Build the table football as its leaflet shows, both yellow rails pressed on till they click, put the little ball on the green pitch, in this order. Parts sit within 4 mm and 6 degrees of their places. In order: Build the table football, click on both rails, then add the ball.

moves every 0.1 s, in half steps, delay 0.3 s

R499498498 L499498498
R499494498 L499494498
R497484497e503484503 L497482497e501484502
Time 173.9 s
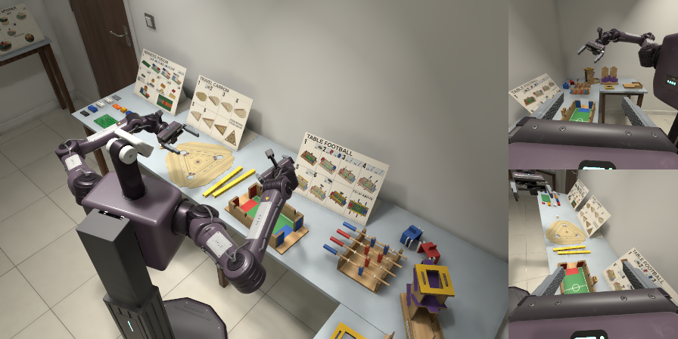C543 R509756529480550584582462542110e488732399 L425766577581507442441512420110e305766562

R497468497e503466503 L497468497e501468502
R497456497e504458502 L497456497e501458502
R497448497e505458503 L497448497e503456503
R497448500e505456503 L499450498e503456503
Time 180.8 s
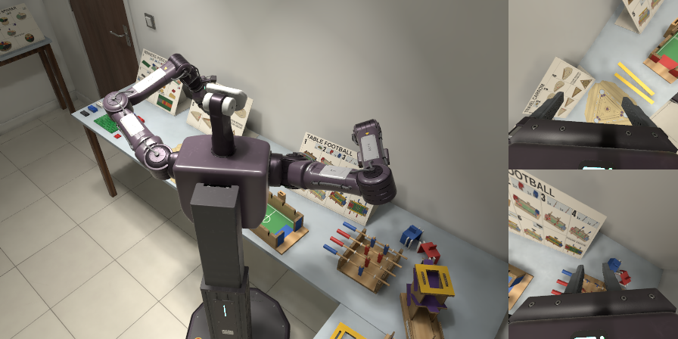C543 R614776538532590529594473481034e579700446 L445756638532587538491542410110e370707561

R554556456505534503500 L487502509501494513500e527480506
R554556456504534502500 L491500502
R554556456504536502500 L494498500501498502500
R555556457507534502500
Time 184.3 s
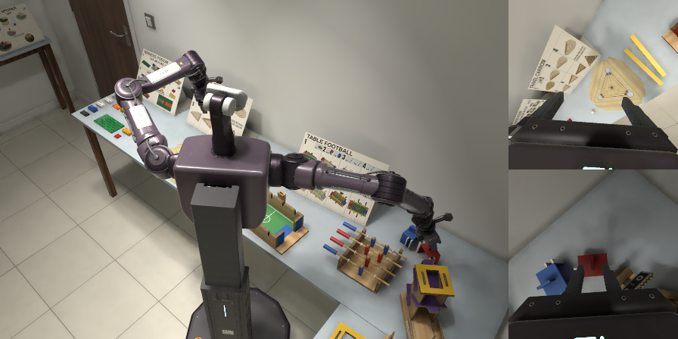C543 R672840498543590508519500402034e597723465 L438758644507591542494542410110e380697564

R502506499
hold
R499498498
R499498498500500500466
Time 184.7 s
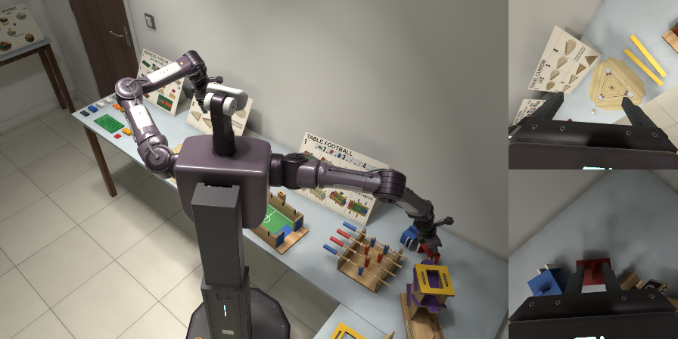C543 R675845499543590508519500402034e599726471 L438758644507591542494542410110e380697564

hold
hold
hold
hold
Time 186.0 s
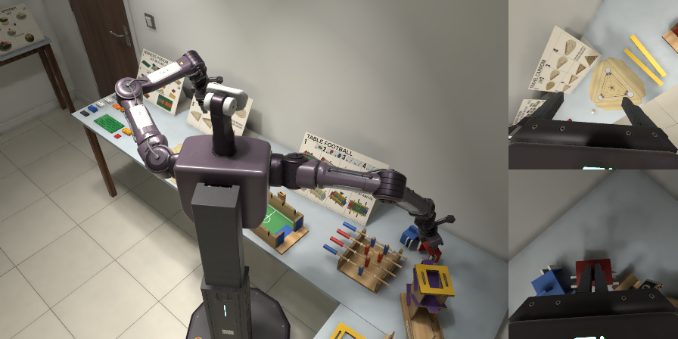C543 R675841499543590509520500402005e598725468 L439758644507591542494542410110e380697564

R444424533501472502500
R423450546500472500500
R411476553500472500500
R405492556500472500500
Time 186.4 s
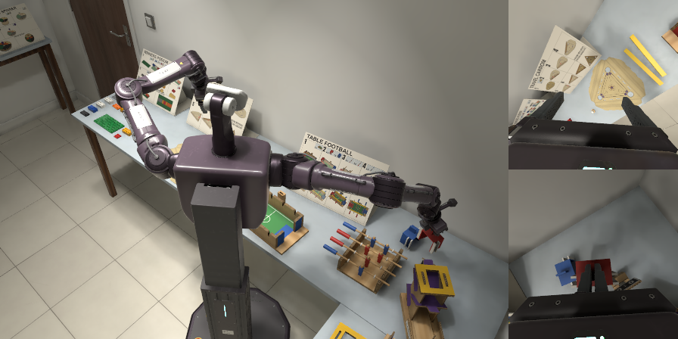C543 R670820502540590517539500408005e591716456 L438758644507591542494542410110e380697564

R404498554500472500500e488490486
R404498552501472502500e491494489
R403498550501472502500e495494497
R401498551500472500500e498496501
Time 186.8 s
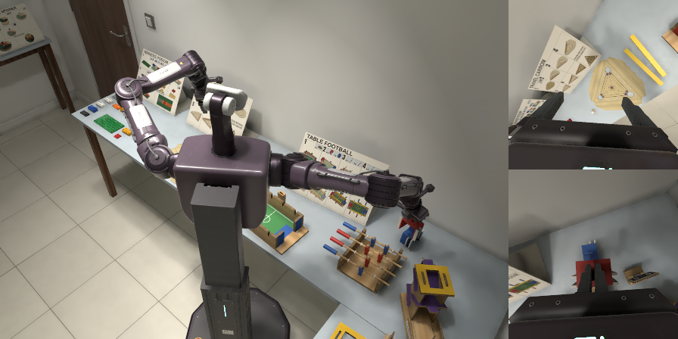C543 R651815514536590525558499419005e586709450 L438758644507591542494542410110e380697564

R403498553500472500500e503500503
R404498552501472502500e507502508
R403498550501472502500e509504511
R402498548500472500500e513506515
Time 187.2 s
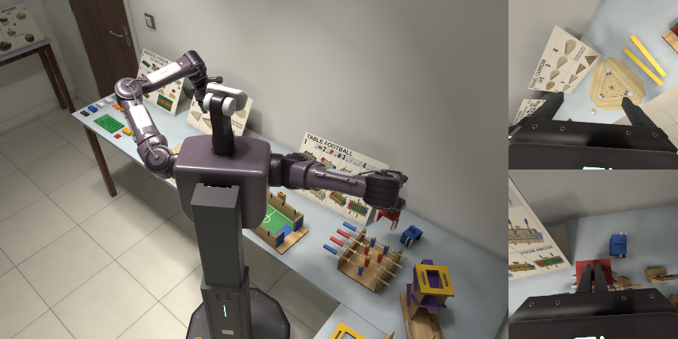C543 R629815526530590532574500433005e584708448 L438758644507591542494542410110e381697564

R400498547500472500500e516508518
R399498545500472500500e520510525
R399498543500472500500e522516528
R399496543501472502500e525522534
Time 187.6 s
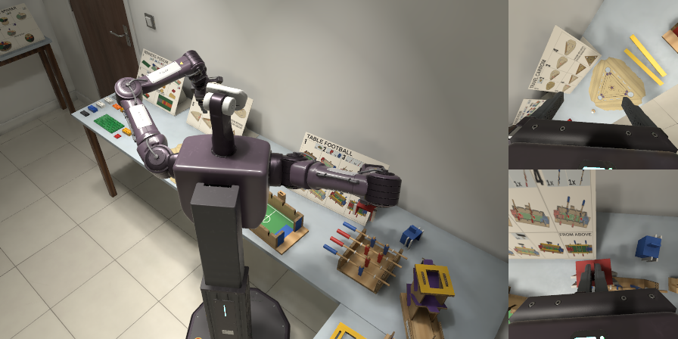C543 R608815538522590538587500450005e586708450 L438758644507591542494542410110e381696564

R398496541501472502500e527526537
R398498538500472500500
R397498537500472500500
R397498537500472500500
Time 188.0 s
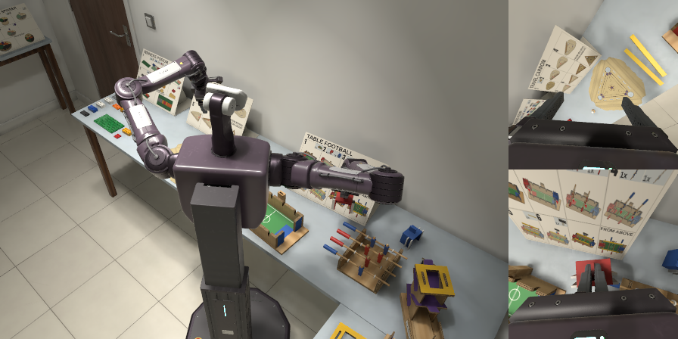C543 R583815549511590542596500473005e591712457 L438758644507591542494542410110e381696564

R395498535500472500500
R394498534500472500500
R396498532500474500500
R396498530500474500500
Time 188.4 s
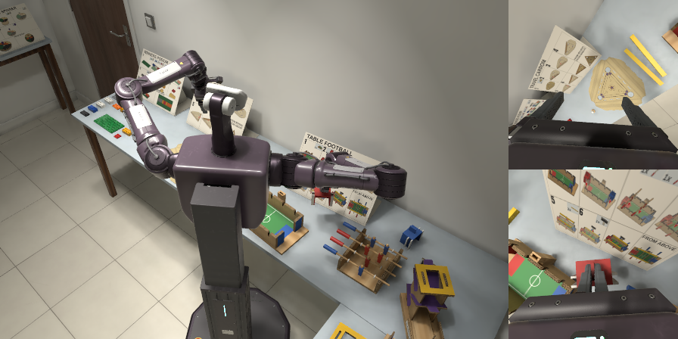C543 R563815557503590543600500492005e597718467 L438758644507591542494542410110e381696564

R395496528500472500500
R395496528500472500500
R395498528500472500500e480554621
R393498529500472500500e467546624
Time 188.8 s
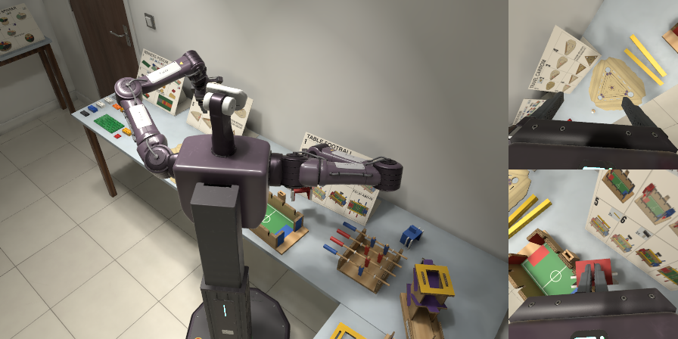C543 R540815564494590543599500513005e602730486 L438758644507591542494542410110e380696564

R395498528500472500500
R393498527500472500500
R393496527501472502500
R395496525501472502500
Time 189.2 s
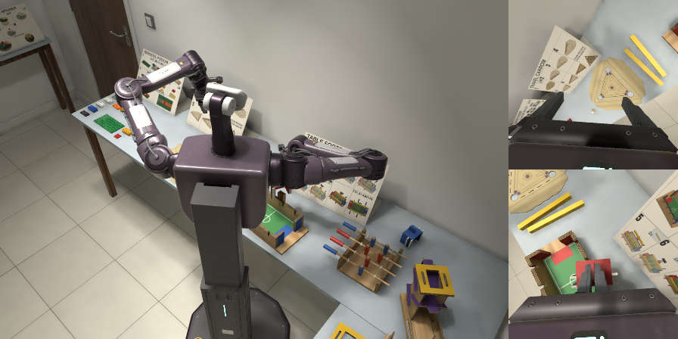C543 R514815572484590540593500537005e595744519 L438758644507591542494542410110e380696564

R395498525500472500500
R398500526500474500500
R409514521500474500500
R427528516501476502500
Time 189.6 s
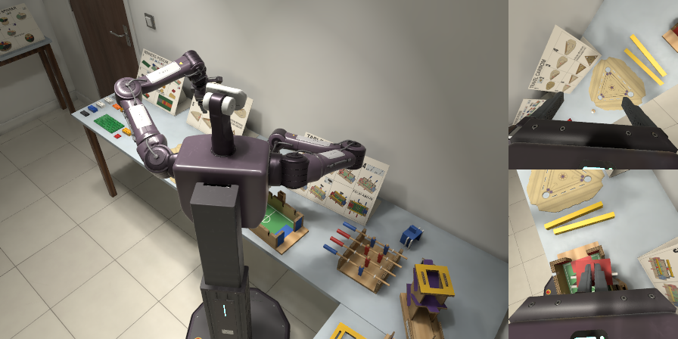C543 R494814578477590536584500554005e585750534 L438758644507591542494542410110e380696563

R458532507501484502500e473512515
R487528501501492502500
R500514497
R503504497
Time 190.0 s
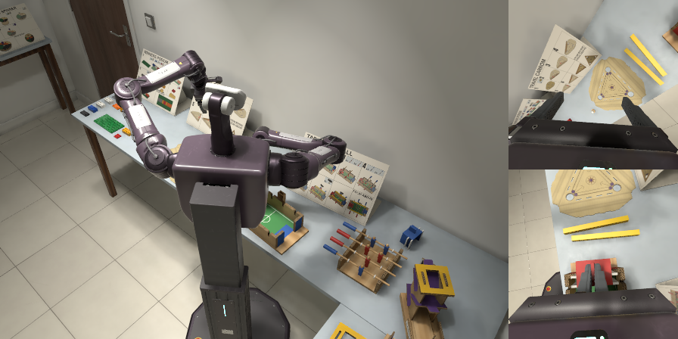C543 R475819583470590531573500568005e570754547 L438758644507591542494542410110e380696563

hold
hold
hold
hold
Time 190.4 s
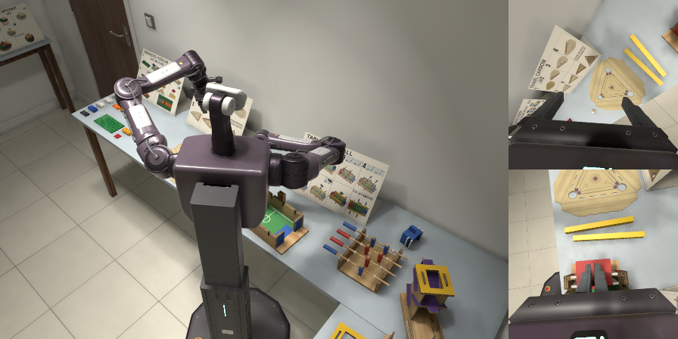C543 R475822583469590531572500570005e569755548 L438758644507591542494542410110e380696563

R503498497
hold
R503498497
hold
hold
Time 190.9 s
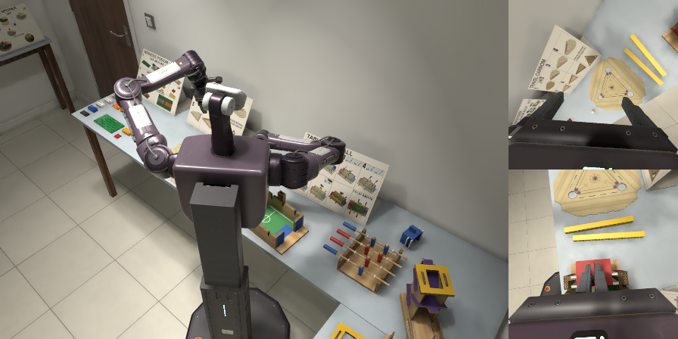C543 R475822583469590531572500570005e569755547 L438758644507591542494542410110e380697563

R500506497
R500512497
R500512497
R500508497
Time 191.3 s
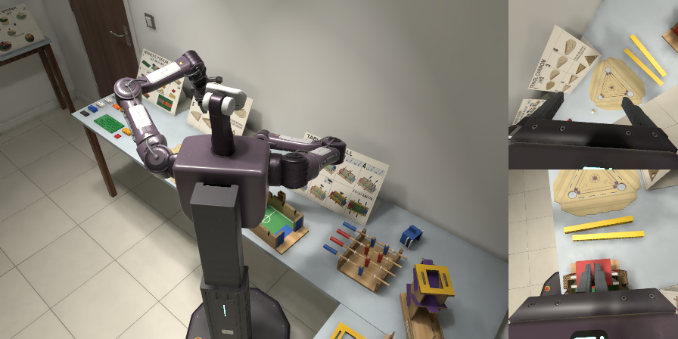C543 R475822583469590531572500570005e570755547 L438758644507591542494542410110e380697563

R502508496
R502508496
R500508497
R502508499
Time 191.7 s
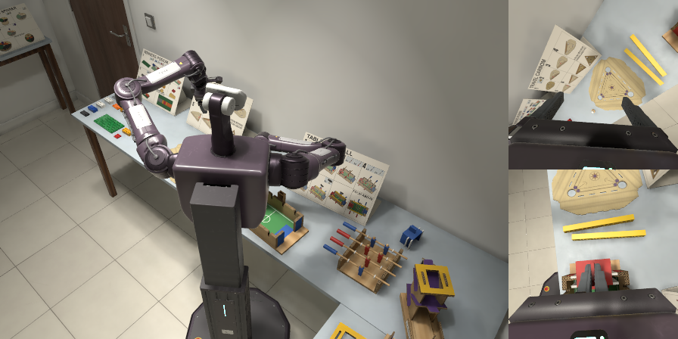C543 R475824583469590531572500570005e570756547 L438758644507591542494542410110e380697563

R502506499
hold
hold
hold
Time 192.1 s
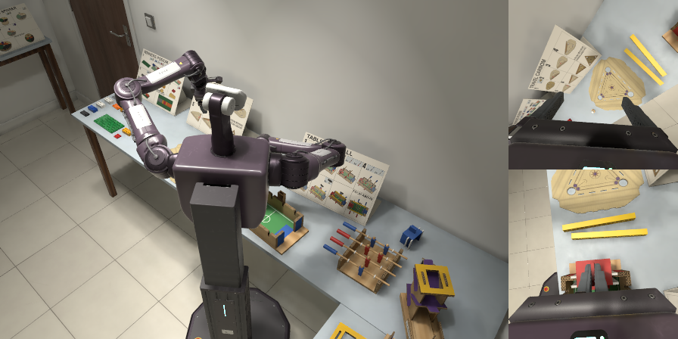C543 R475827583469590531572500570005e570757546 L438758644507591542494542410110e380697563

R500518497
R500536497
R500542497
R502542499
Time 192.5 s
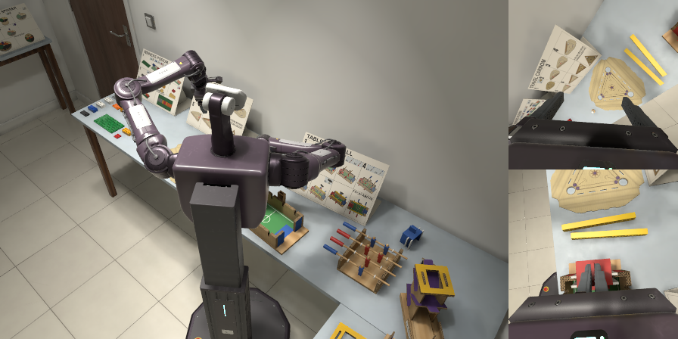C543 R475827583469590531572500570005e570757546 L438758644507591542494542410110e380697563

R502536496
R502526496
R502520499
R502520499
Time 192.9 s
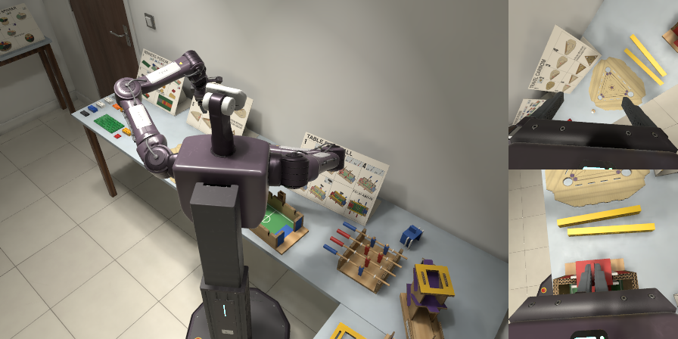C543 R475837583469590531572500570005e569761544 L438758644507591542494542410110e380697563

R500514497
R500508497
hold
hold
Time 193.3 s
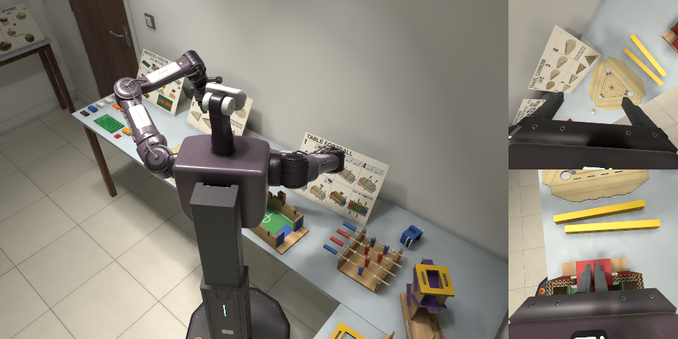C543 R475842583469590531572500570005e569763543 L438758644507591542494542410110e380697563

R502500499500500500521
hold
hold
hold
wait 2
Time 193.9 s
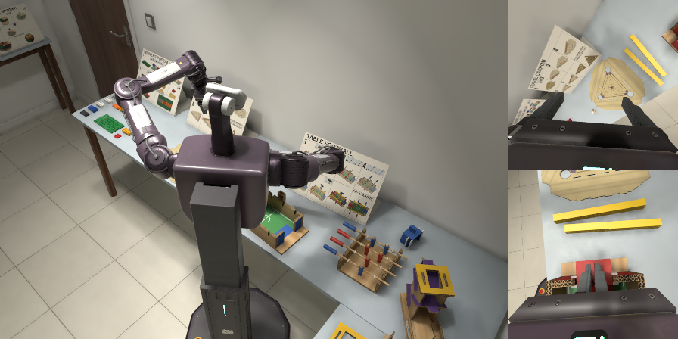C543 R475843583469590531572500570015e569763543 L438758644507591542494542410110e380697563

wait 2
R506484492
R514466485
R533446477499500496500
R555438468496502493508
